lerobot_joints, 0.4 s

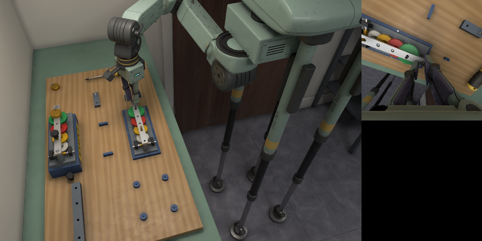R joints 84 103 -67 131 -65 98 32, 540 -82 98, 0 0 -100, 34 -94 0, 14. Torso joints 619. Base. Camera 634 658 791, -22 -63 -74, -95 33 1
{"j1.pos": 83.5, "j2.pos": 102.9, "j3.pos": -67.4, "j4.pos": 131.4, "j5.pos": -65.3, "j6.pos": 97.8, "j7.pos": 32.1, "grip.pos": 11, "t1.pos": 619.1, "forward.pos": 0.0, "left.pos": 0.0, "turn_left.pos": 0.0}

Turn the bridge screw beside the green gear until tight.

{"j1.pos": 83.3, "j2.pos": 102.4, "j3.pos": -67.3, "j4.pos": 131.1, "j5.pos": -65.7, "j6.pos": 98.3, "j7.pos": -24.3, "grip.pos": 11, "t1.pos": 618.9, "forward.pos": -0.1, "left.pos": 0.0, "turn_left.pos": 0.0}
